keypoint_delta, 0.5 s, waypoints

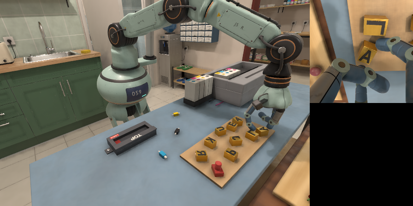R 338 332 428, 1 100 -5, -7 5 100, 46, tips 0 29 102, 28 16 147, -28 16 147. Base. Camera 371, -3 45 89, 100 7 0

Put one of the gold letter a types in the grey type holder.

R500502500499500508501500492t500500500i491495500m508496500
